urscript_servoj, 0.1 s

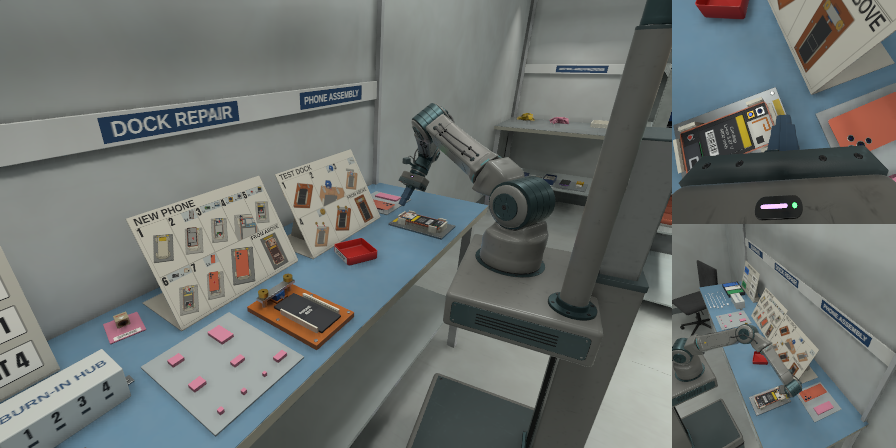R joints 32 65 -41 74 -115 -88 -151, 485 -396 71, 26 52 -81, 90 -43 1, 0. Torso joints 532. Camera 46 947 614, 44 -80 -42, -88 -48 -1
servoj([0.5580, 1.1351, -0.7217, 1.2836, -2.0067, -1.5325, -2.6370])
rq_move(255)
set_torso([0.532])

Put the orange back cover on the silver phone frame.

servoj([0.5606, 1.1330, -0.7118, 1.2879, -1.9123, -1.4711, -2.4970])
rq_move(162)
